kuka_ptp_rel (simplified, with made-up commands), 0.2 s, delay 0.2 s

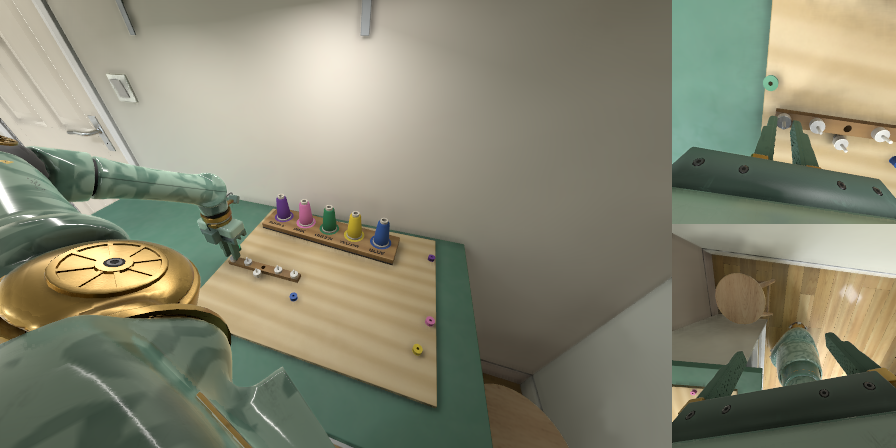R joints 105 74 -87 125 -124 119 -128, 388 -326 220, -1 0 -100, -65 -76 1, 110. L joints 72 111 -97 102 112 -68 34, 232 617 51, -1 0 -100, 44 -90 -1, 20. Torso joints 300. Base. Head 48 39. Camera 139 64 546, 52 58 -63, 74 -67 0

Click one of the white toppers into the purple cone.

L: PTP_REL {A1 -0.01, A2 -0.05, A3 -0.08, A4 -0.11, A5 0.00, A6 0.11, A7 -0.11}
